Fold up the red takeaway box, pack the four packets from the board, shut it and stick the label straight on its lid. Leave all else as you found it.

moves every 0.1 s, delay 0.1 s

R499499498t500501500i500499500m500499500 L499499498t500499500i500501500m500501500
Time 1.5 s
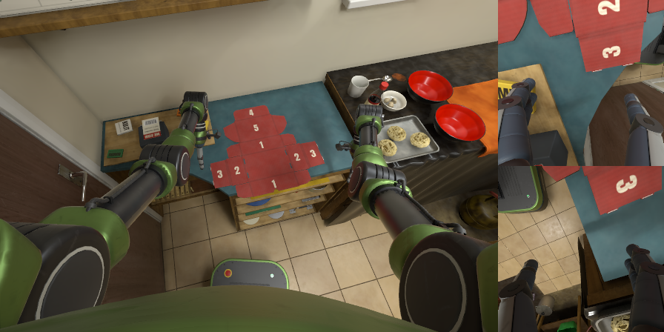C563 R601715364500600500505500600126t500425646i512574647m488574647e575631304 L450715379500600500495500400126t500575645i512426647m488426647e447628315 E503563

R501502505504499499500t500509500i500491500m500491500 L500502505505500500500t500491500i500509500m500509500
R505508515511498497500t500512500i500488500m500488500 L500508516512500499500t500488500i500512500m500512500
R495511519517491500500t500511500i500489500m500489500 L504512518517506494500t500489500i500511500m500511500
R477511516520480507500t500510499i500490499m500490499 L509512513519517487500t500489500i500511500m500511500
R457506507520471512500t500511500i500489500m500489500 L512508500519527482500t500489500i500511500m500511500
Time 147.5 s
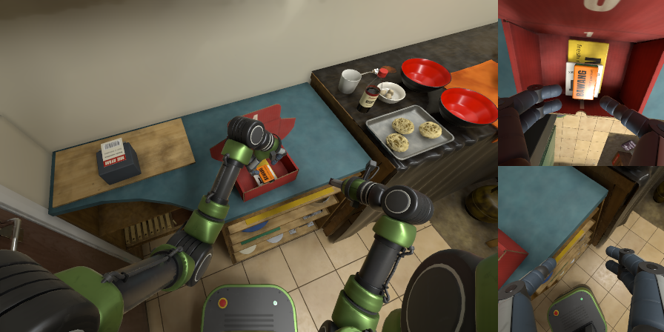C557 R577662334521585549592500461073t500454646i512544647m488544646e547656232 L509669358494600503591504541051t500535632i512466633m488466633e460649279 E500557

R495499500500499500500 L443490478512513519500
R477499504500492500500 L441490477513517516500
R456500510500485500500 L440491476514520513500
R438501512500479500500 L439492476515523509500
R429501511500477500500 L438494475516525504500
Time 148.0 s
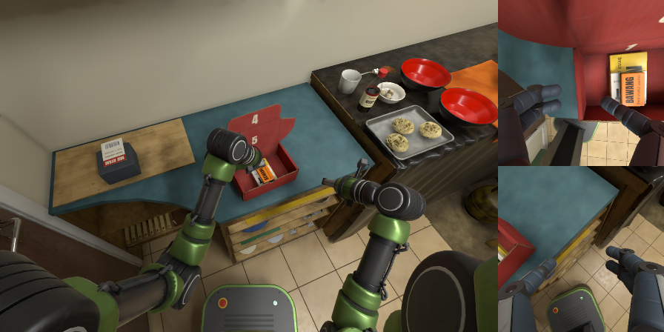C557 R567662337515585551596500472073t500454646i512544647m488544646e549656232 L486665350478594525596517522052t500535632i512466633m488466633e452655265 E500557

R426501507500476501500 L438494475517524499500
R429501502500477501500 L439494474517521493500
R448500500500482501500 L439493474516513488500
L443493476514506485500
L459494483510501488500
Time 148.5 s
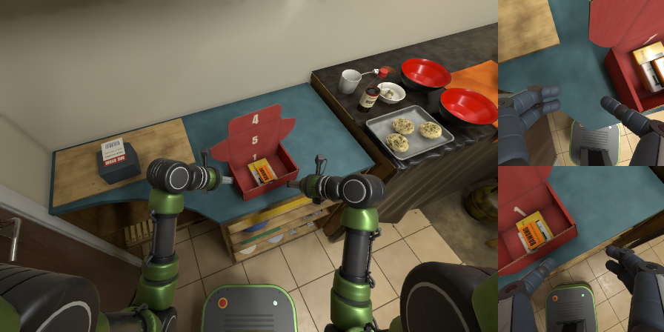C557 R543662339501585553600500499073t500454646i512544647m488544646e553656234 L462663341496587549600505499052t500535632i512466633m488466633e444657239 E500557

R498500499 L478496490
R500500499
hold
hold
hold
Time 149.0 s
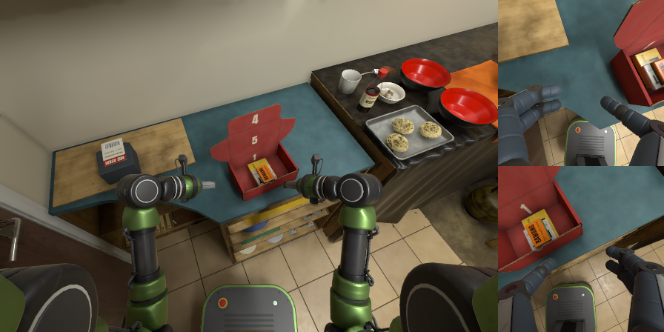C557 R542662339500585553600500501073t500454646i512544647m488544646e553656234 L456662339501585553600499500052t500535632i512466633m488466633e445656233 E500557

Lt500502502i500498502m500498502
Lt500511509i500489508m500490508
Lt500525514i500475513m500475513
Lt500534511i500468511m500469511
Lt500528505i500473505m500473505
Li500485501m500485501
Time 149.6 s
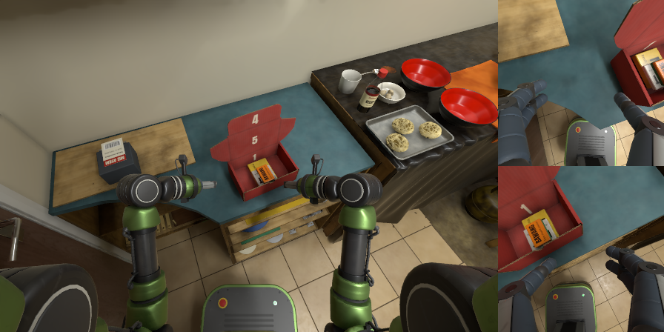C557 R542662339500585553600500501073t500454646i512544647m488544646e553656234 L456662339500585553600500500119t500569646i512433647m488433647e445656233 E500557

Li500493500m500493500
Lt500502500m500497500
hold
B500497502
B499489509
B498477519
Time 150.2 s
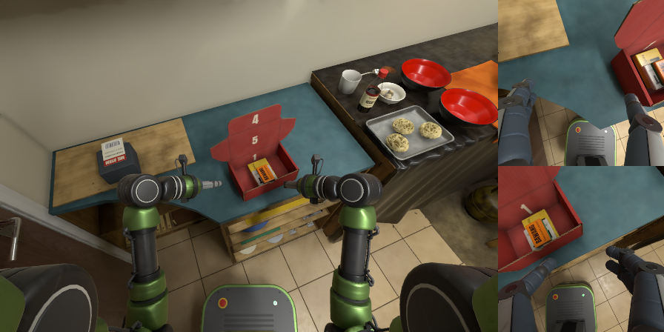C557 R542662339500585553600500501073t500454646i512544647m488544646e554656234 L457662339501585553600499500126t500575646i512426647m488426646e446656233 E500557

B496464530
B496453539
B495444546
L502499499 B496438551
B495433555
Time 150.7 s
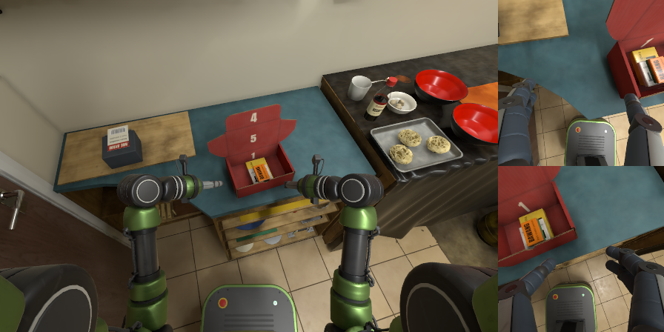C557 R542662339500585553600500500073t500454646i512544647m488544646e553656234 L457662339500585553600500500126t500575646i512426647m488426646e445656234 E500557

B496431558
B496431558
B496435555
B495440550
B496447544
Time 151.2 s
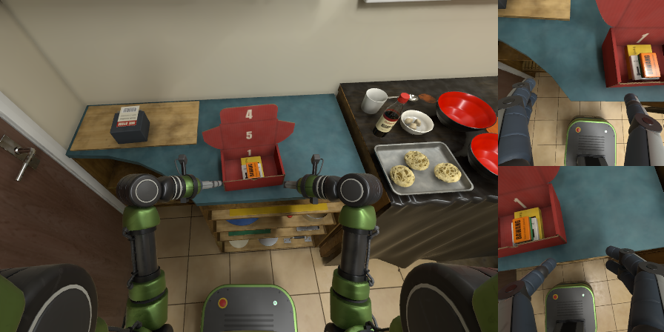C557 R541662339499585553600500501073t500454646i512544647m488544646e549656234 L456662339500585553600500500126t500575646i512426647m488426646e441656235 E500557

B496456536
B497468527
B498480517
hold
hold
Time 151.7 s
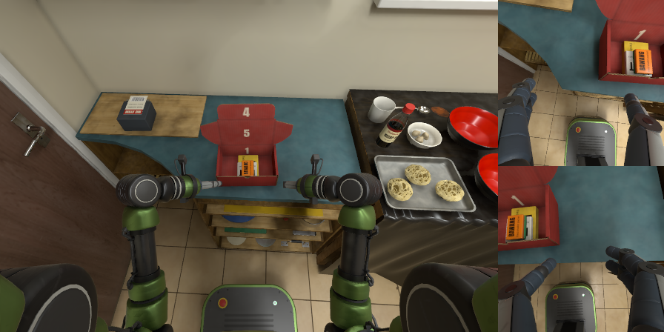C557 R541662339499585553600500501073t500454646i512544647m488544646e552656234 L455662339500585553600500500126t500575646i512426647m488426646e443656233 E500557

hold
hold
L502499499
hold
hold
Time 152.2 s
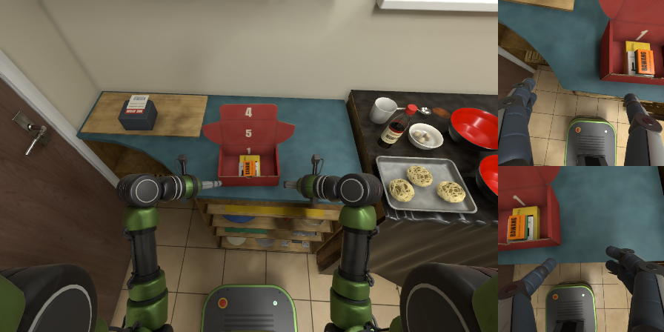C557 R542662339500585553600500501073t500454646i512544647m488544646e553656234 L456662339500585553600500500126t500575646i512426647m488426646e445656233 E500557

hold
hold
R498499502501499500500 L500499502501501499500t500499500i500501500m500501500
R491497517508495503500 L507497517508505497500t500491500i500509500m500510500
R484495535516489505500 L515495535516510495500t500488500i500512500m500512500
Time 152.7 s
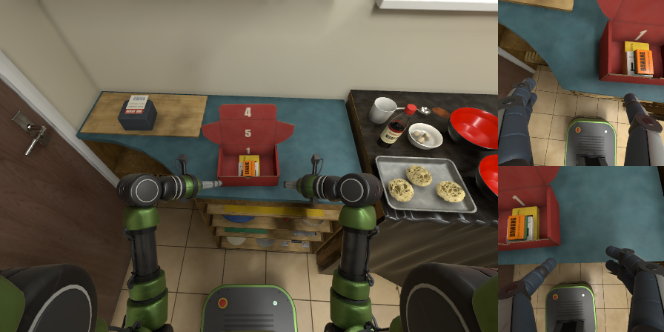C557 R541662340498584554600501502073t500454646i512544647m488544646e553656235 L457662340502584555600499499126t500573646i512429647m488429647e445656234 E500557

R478492550523486508500 L520492549523513493500t500489500i500511500m500512500
R476489557527486509500 L521489556527514492500t500490499i500510499m500511499
R478484559529488510500 L517484558529512491500t500489500i500510500m500512500
R482481559531490510500 L513481558531509490500t500489500i500510500m500512500
R488477559532493510500 L507477557532506490500t500489500i500511500m500506500
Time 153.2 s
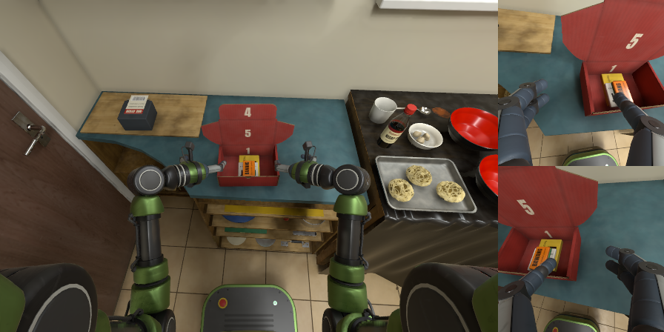C557 R532657362478560577597508521073t500454646i512544647m488544646e554657243 L465657362521559578598492480090t500554646i512446647m488448646e444657242 E500557

R493477556532496509500 L502477554531503491500t500496500i500504500m500505500
R497482540523499507500 L498482539523500494500t500496500i500504500m500504500
R500490522 Li500501500m500503500
R500495507 Lt500490499i500508499m500508500
R500498500502500500500 Lt500498500i500501500m500502500
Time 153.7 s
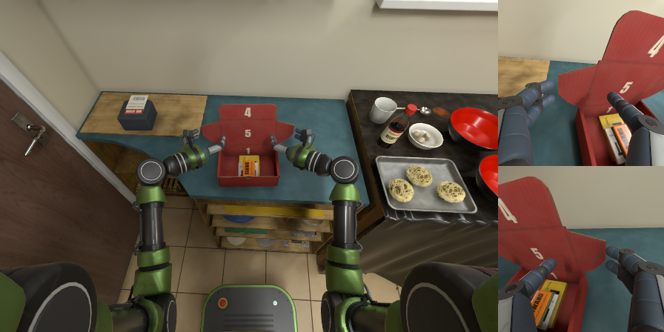C557 R530651377472534590596510527073t500454646i512544647m488544646e555657249 L465651377526533591597491475075t500546646i512454647m488455646e443657247 E500557

Lt500490499i500508500m500509500
Lt500503500i500499500m500498500
hold
hold
hold
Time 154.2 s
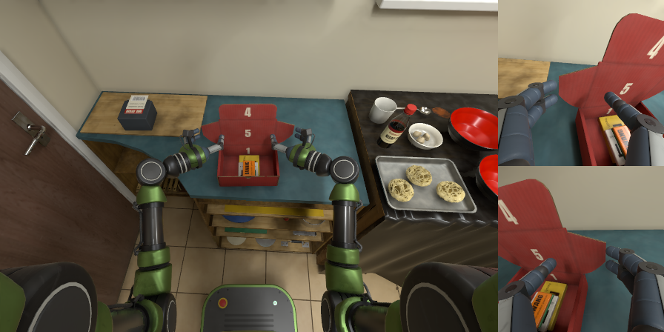C557 R530650378472533590596509527073t500454646i512544647m488544646e555657249 L465650377526533591597491476072t500545645i512456647m488456647e443657248 E500557

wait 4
L501500500
hold
L502499499
L501499499
hold
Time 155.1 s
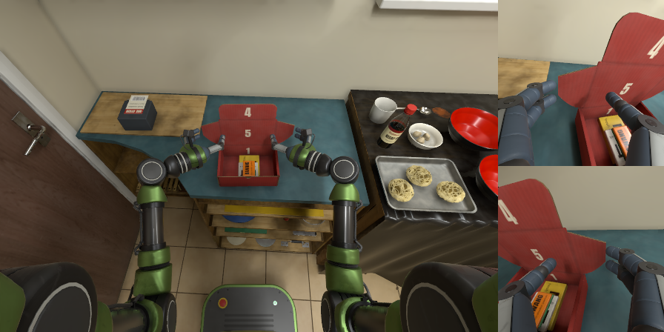C557 R530650378472533590596509527073t500454646i512544647m488544646e555657249 L465650377526533591597491476074t500546645i512455646m488455646e443657248 E500557

hold
R500499508 L500499509
R500499518 L500499518500501500500
R500499527 L500499527
R499500529m500499500 L500500529t500499500i500501500m500501500
R498499520500501500500t500505500i500497500m500496500 L502499521500500500500t500495500i500504500m500504500
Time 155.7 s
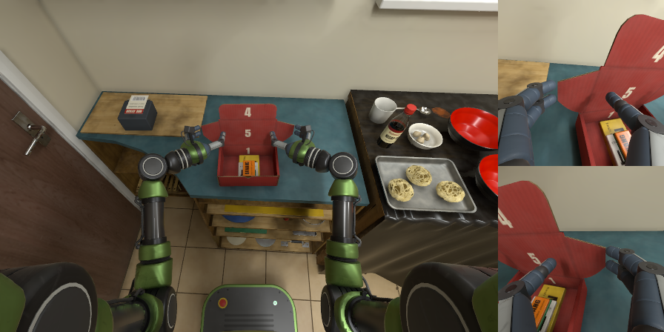C557 R530650383472533590596509527073t500454646i512544647m488544646e555656256 L465650383527533591596491475074t500546645i512455646m488455646e443656255 E500557

R495498509500502500500t500503500 L504498510500499500500t500496500
R494497501t500501500i500499500m500499500 L507498501500498500500t500495500i500504500m500504500
R493498497501502499500t500507500i500494500m500494500 L508498497501498501500t500488499i500509500m500509500
R493498497501502499500t500515498i500489499m500488499 L508498497501497501500t500480496i500515498m500515498
R492499497500503499500t500516498i500487499m500486499 L507499498500497501500t500477495i500518497m500520497
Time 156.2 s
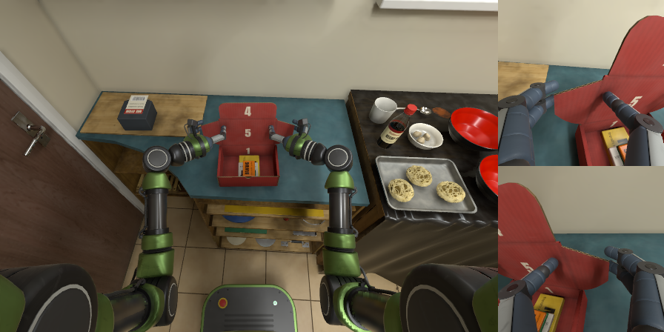C557 R528650387474533591596509525064t500460646i512540647m488542647e555656257 L467650387525533591597491476058t500537645i512463646m488461647e443656257 E500557

R491499497500506498500t500517496i500487498m500483498 L508499497500494502500t500484496m500515497
R491499496500510497500t500508498i500493499m500489499 L509499496500491503500t500489498i500511499m500515498
R490498494500512496500t500501500i500499500m500494500 L510498494500488504500t500497501i500506500m500511499
R489497493500513495500t500506499i500492499m500484498 L512497493500487505500t500501502i500502501m500510500
R489497493500514495500t500506499i500493499m500485498 L512497493500485505500t500505502i500498501m500506500
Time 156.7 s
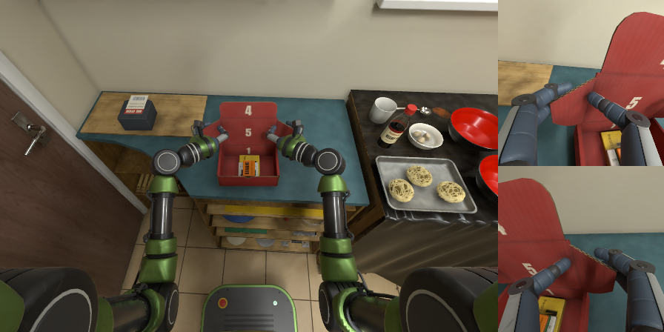C557 R526650386485534593599505515038t500476643i512528645m488534646e554656253 L470650386514534593599495487022t500517641i512481644m488474645e444657253 E500557

R489497494500515495500t500507499i500493499m500486498 L512497494500485506500t500507503i500495502m500501501
R489497495500516495500t500505499i500495499m500490498 L511498494500484506500t500508503i500494502m500499501
R488497495501516495500t500494504i500502502m500503502 L511497495500485505500t500504502i500497501m500498501
R489497495501513495500t500495503m500501501 L510497496501487504500t500498500i500502500m500502500
R490497495501510496500t500500501i500499500m500497500 L509497496501490503500t500491498i500507499m500507499
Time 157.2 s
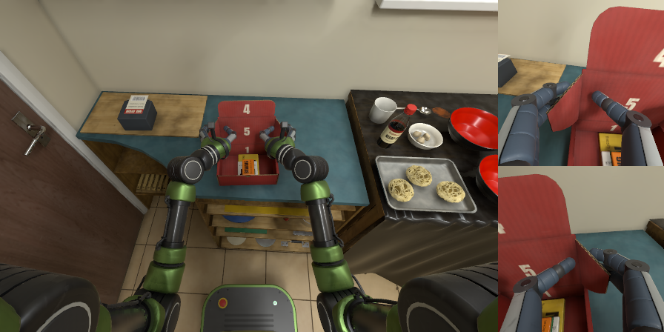C557 R522650384506535594600498494027t500480644i512522645m488526646e553657250 L474650384493535594600503507034t500525645i512476646m488473646e445657250 E500557

R492497496500508497500t500511496i500491497m500489497 L508498496500492503500t500485495i500512497m500513497
R493498497500506498500t500513495i500489497m500487497 L508499496500494502500t500486494i500513496m500514496
R495498497t500513494i500487496m500486496 Lt500487494i500514495m500514495
Rt500506497i500490497m500491497 L504499497t500494497i500510496m500509497
R498499497500499500500t500504499i500491497m500494498 L502499497500500500500t500497499i500508497m500506498
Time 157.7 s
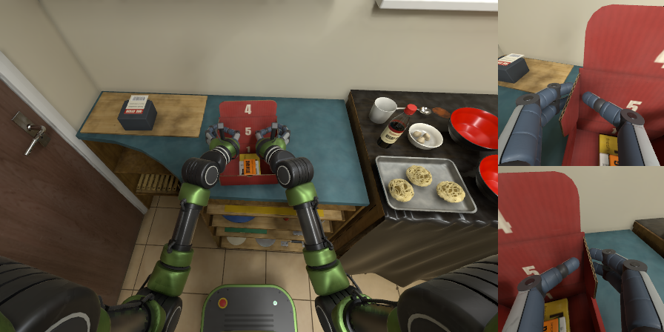C557 R519649383516534593599494485007t500492639i512517644m488516644e553657251 L476649383483534593599505516005t500507638i512485644m488484643e445657250 E500557

Rt500500501i500494498m500498499 L501499497500501500500t500501501i500505498m500503499
R499499497500498501500i500494498m500498500 L501499497500502500500t500500501i500505499m500504499
Rt500502499i500492497m500497499 L501499497t500498500i500507498m500505499
R499499497t500509497i500486496m500491498 L501500497500502499500t500492498i500512497m500511498
R499500496500498500500m500491498 L501500495t500492497i500512496m500511497
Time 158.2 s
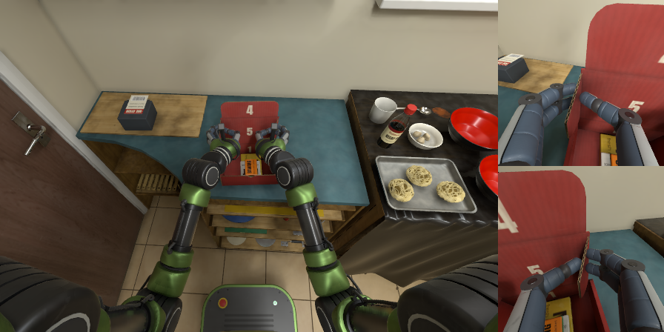C557 R519649383515534593599495486003t500494639i512515644m488513643e553657250 L476649382484534593599505515001t500505639i512488643m488487643e445657249 E500557

R499503487i500486496m500491498 L501504486t500493498i500513496m500510497
R499507476t500509497i500484495m500490497 L501508476t500492497i500514495m500511496
R499512468t500509496i500483494m500489496 L501512468
R499514465t500510496 L501515465t500491496i500515495m500512496
R499518466t500511494i500482493m500489496 L501519466t500490495m500512495
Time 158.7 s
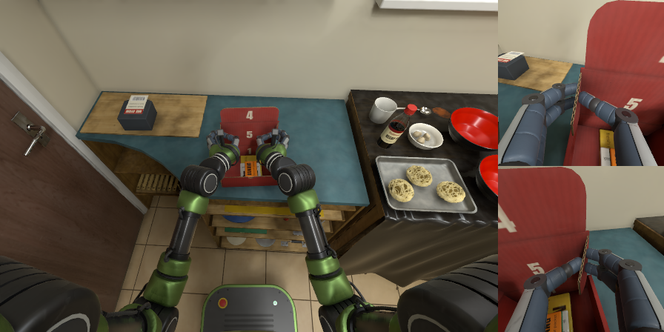C557 R519651376514534593599495487000t500495640i512514645m488510644e555657242 L476651376485533593599504514000t500504640i512489644m488489644e442657241 E500557

R499522469t500512494 L501523468
R498526472 L501527471t500489495i500515494m500513494
R498529474i500481493m500491496 L501531474
R498531478t500513493 L501533477
R498532481m500493497 L500534481
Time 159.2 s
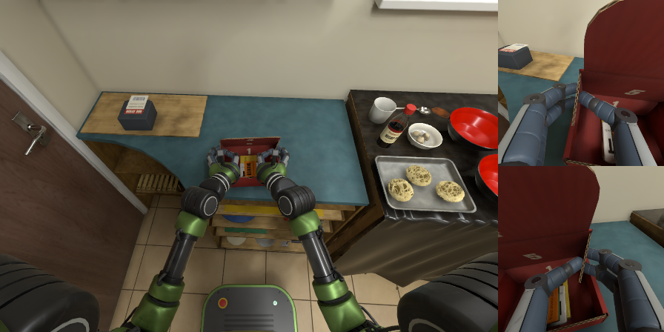C557 R519660365514533593599495487000t500495641i512514646m488508644e560655231 L476660365485533593599504514000t500503640i512489645m488489645e437655230 E500557

R498524488 L500527487
hold
hold
R498502499
hold
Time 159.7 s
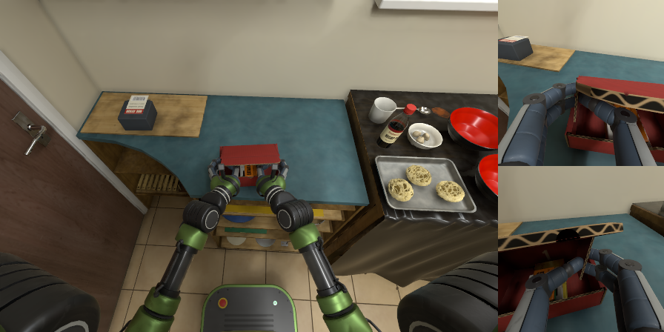C557 R519667361514533593599495487000t500496641i512515646m488508644e562655228 L476667361485533593599504514000t500503640i512489645m488489645e436654227 E500557

hold
Lt500495497i500508497m500507497
L499503500t500501500i500501500m500501500
Lt500502500i500499500m500499500
L498503500t500503500i500498500m500497500
Lt500504500i500497499m500497499
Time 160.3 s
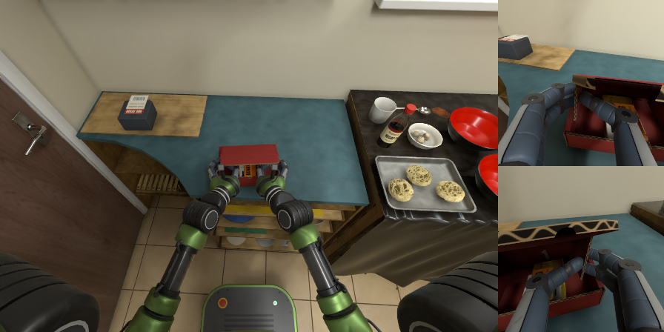C557 R519668361514534593599495487000t500496641i512514646m488509644e562655227 L476667361485533593599505514002t500505641i512486646m488486646e436654226 E500557

Rt500513493i500480492m500490496 Lt500510502i500494500m500492500
R499500499500500500500 Lt500512503i500492500m500491500
L500499496t500512504i500492501m500492501
L502494483t500509503i500494501m500495501
Ri500484493m500489495 L505488468i500498501m500499501
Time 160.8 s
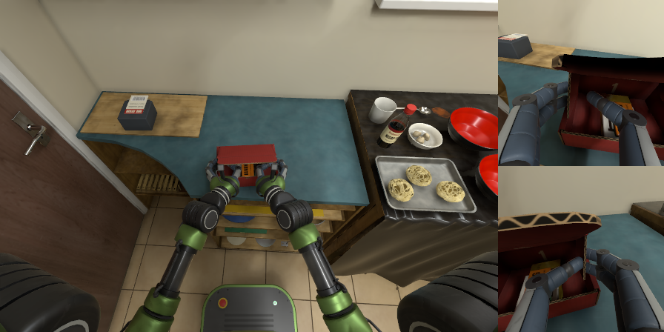C557 R519667361514533593599495487000t500496641i512511645m488510645e562655227 L476667360485534593599505514027t500520644i512476646m488475646e436654225 E500557

L507484456t500503501i500502500m500502500
L506481449502501501500t500507501i500498500m500498500
L501481443507507508500t500515501i500489500m500489500
L495480438514514516500t500522500i500480500m500480500
L489476440520518523500t500526500i500474500m500474500
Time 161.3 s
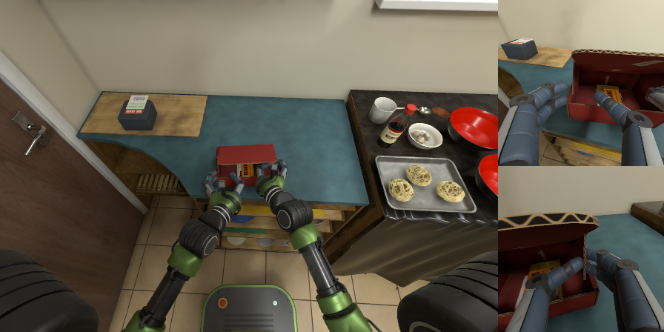C557 R519668361514534593599495487000t500496641i512511645m488510645e562655227 L478661340489528595599511509051t500535646i512466647m488467647e423648211 E500557

L485470446523517526500t500523500i500477500m500477500
L486465462525515526500
L489462478525513526500t500507499
L496459500526514526500
L503456519527515524500
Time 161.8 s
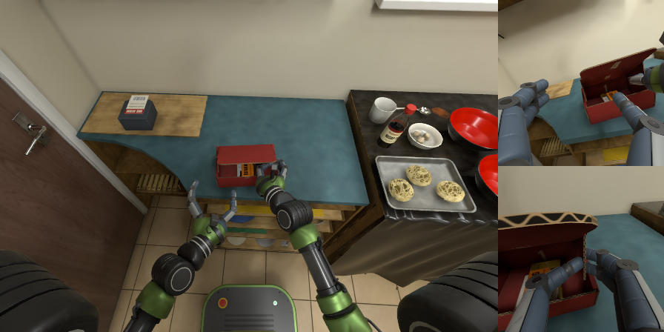C557 R519668361514534593599495487000t500496641i512511645m488510645e562655228 L474647326506496600590544497096t500557646i512444647m488444647e421636192 E500557

L506454536529517523500
L505454548530519522500
L497460555530521522500
Rt500511494i500488496m500490496 L487466558528522524500
Rt500508496i500491497m500493497 L477477559525522526500
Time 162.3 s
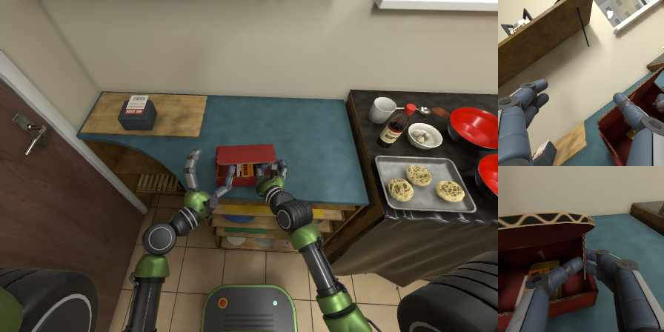C557 R519668361514534593599495487000t500496641i512511645m488510645e562655228 L474630344536465586571570499097t500558645i512444647m488444647e445650211 E500557

Rt500509495i500490496m500492496 L469487558521522529500
Rt500511494i500488495m500490496 L466500559517522531500
Rt500513492i500486494m500488494 L465510559513522533500
Rt500514492i500485494m500487494 L471519559510522534500
Rm500486494 L481527559508522534500
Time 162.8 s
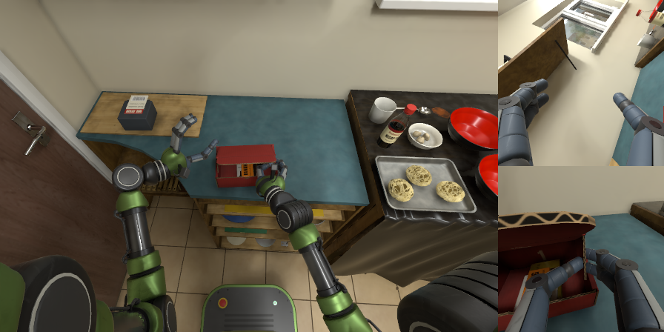C557 R519668361514534593599495487000t500496641i512511646m488510645e562655227 L463630367574470560536593502097t500558645i512444647m488444647e441656254 E500557

L497533556508523534500
L514537551508523533500
L529540543510524532500
L541542534512525530500
L547543524514527528500
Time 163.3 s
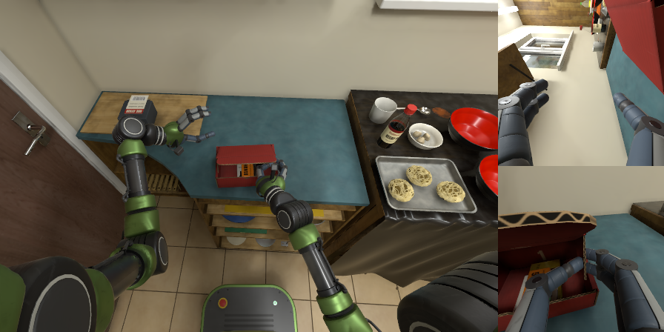C557 R519668361514534593599495487000t500496641i512511646m488510645e562655227 L469646386595502530494599511097t500558645i512444647m488444647e435647285 E500557

L550544514517528525500
L548546504519528523500
L544549495522529520500
L533541491519523515500
L519525492513515509500
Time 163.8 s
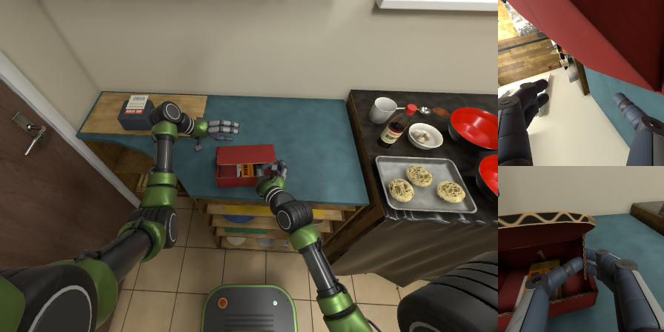C557 R519668361514534593599495487000t500496641i512511646m488510645e562655227 L487665387596529496475587542097t500558645i512444647m488444647e441642296 E500557

L508511495
hold
L500500499500500500500
hold
hold
Rt500517490i500483493m500484493 L497500496t500496500i500504499m500504499
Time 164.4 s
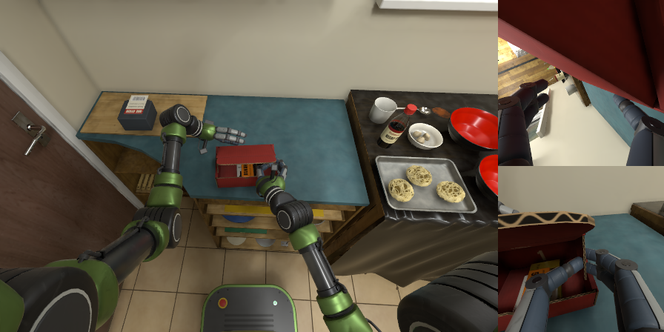C557 R519668361514534593599495487000t500496641i512511646m488510645e562655227 L489668387594532492475584548097t500558645i512444647m488444647e443642296 E500557

Rt500514492i500486494m500487494 L494501493500499501500
R501500499t500505497i500495498m500495498 L492501490i500501500m500501500
R503500499t500499500i500501500m500501500 L491501489499499501500t500490501i500506501m500506501
R504500500t500498500i500502500m500502500 Lt500499500i500501500m500501500
R505499500t500497500i500503500m500503500
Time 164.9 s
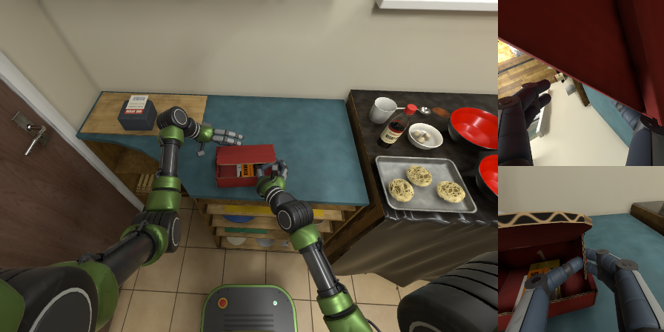C557 R520668361514534593599495487000t500495641i512512646m488512645e562654226 L486668384594533493474584547083t500549646i512450647m488450647e442644293 E500557

Rt500496500i500504500m500503500 Lm500498500
Rt500487503i500509501m500508501
Rt500483504 Li500499500m500499500
R500498496t500487503i500506500m500506501
R498494483t500494502i500503500 L500500498
